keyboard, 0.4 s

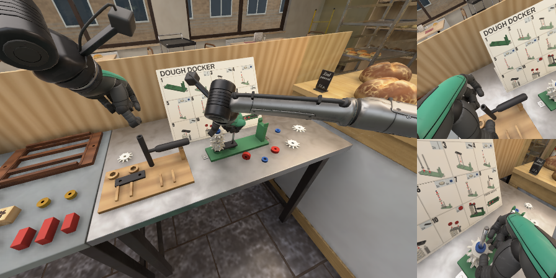R 21 300 407, -30 91 29, 71 1 71, 19, tips 17 23 107, 17 70 108, 7 43 74, -10 40 64, -22 40 58. L -177 187 318, 25 96 9, 35 0 -94, 30, tips 16 -16 107, 16 -78 107, 6 -43 74, -10 -40 66, -22 -39 59. Base. Head 10 24. Camera 418, -3 64 77, 100 5 0

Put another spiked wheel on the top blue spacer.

R> d9 r11 s22 ring 0 0 2 little 0 0 2
